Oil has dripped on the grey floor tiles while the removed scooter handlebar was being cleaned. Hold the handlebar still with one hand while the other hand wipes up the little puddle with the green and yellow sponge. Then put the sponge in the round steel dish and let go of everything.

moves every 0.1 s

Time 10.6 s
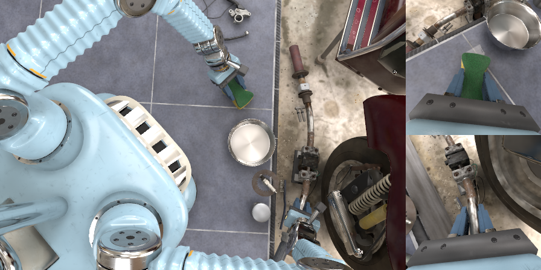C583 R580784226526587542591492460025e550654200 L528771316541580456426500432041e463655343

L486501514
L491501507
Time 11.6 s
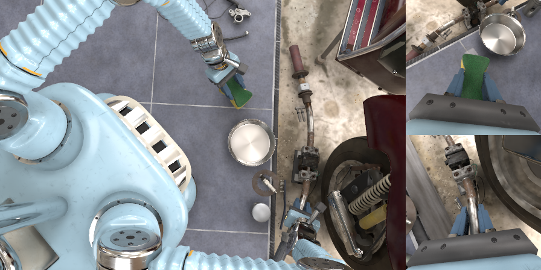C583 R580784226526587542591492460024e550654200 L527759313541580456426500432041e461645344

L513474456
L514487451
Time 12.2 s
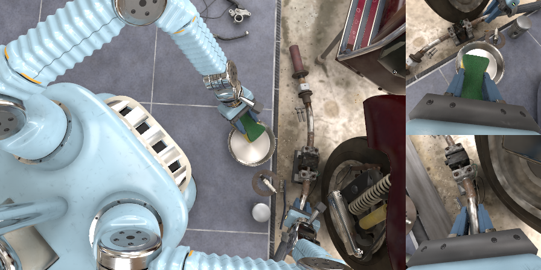C583 R580784226526587542591492460024e550654200 L534755287540580456426500433041e469642333

L511505461
L508505474
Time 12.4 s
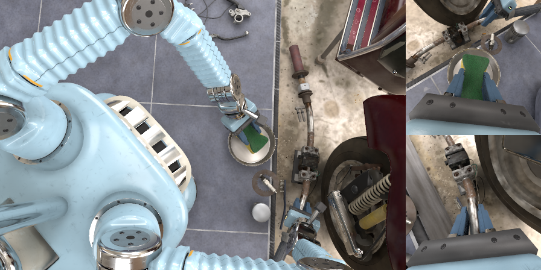C583 R580784226526587542591492460024e550654200 L537756277540580456426500433041e472644329

L504502486
L502500494
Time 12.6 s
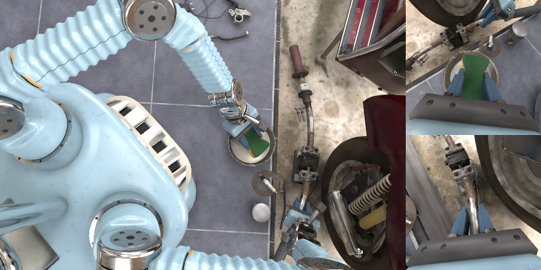C583 R580784226526587542591492460024e550654200 L538757275540580456426500433041e473646328

hold
L500499500
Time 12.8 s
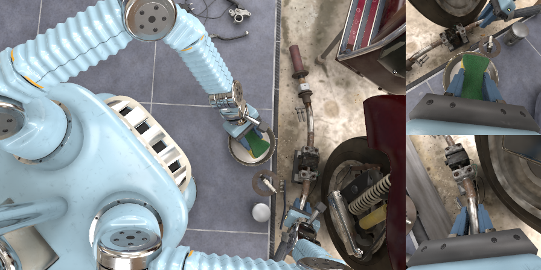C583 R580784226526587542591492460024e550654200 L538757275540580456426500433041e473646327

hold
hold
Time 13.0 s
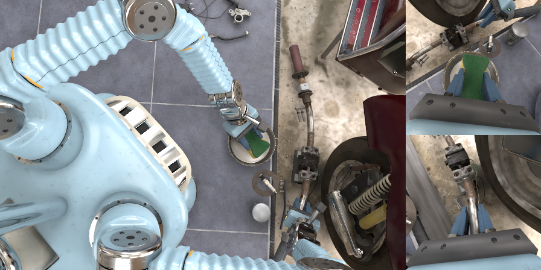C583 R580784226526587542591492460024e550654200 L538757275540580456426500433041e473646328

L501503499
L502508498
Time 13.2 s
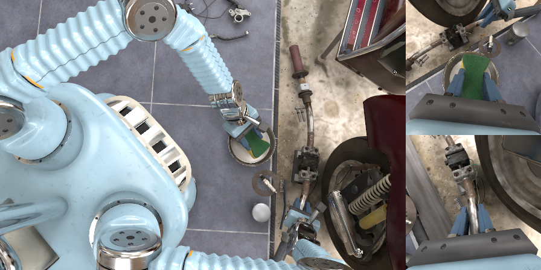C583 R580784226526587542591492460024e550654200 L538758275540580456426500433041e473647328

L503514497
L502516498
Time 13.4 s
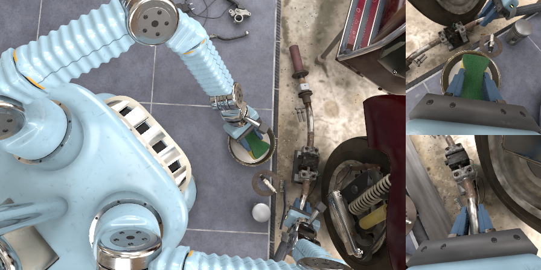C583 R580784226526587542591492460024e550654200 L539761274540580456426500433041e474649327

L501516499
L500513499
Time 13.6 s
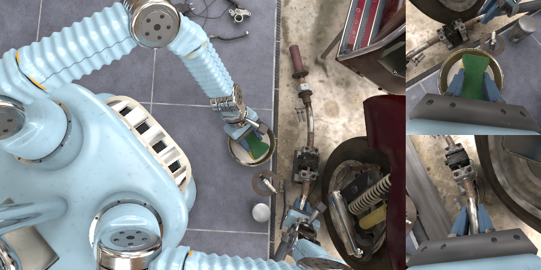C583 R580784226526587542591492460024e550654200 L539765274540580456426500433041e474653326

L500510499
L500506500
